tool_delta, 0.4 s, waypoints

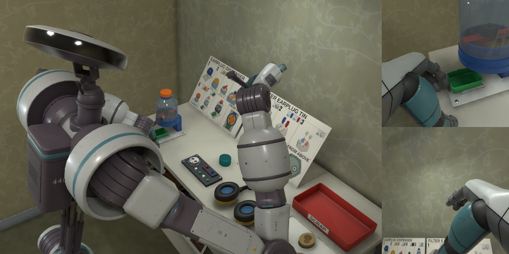R 228 632 1180, -13 55 83, 80 -43 41, 119, tips 21 -14 152, 30 130 154, 6 130 155. L -195 1160 1523, 31 92 22, 57 0 -82, 66, tips 21 -15 153, 34 -101 154, 9 -101 155. Camera 1193, 0 58 82, 100 0 0

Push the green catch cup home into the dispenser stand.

R500500500t500500500i500500500m500500500 L497509458501500496499t500500500i500500501m499499500
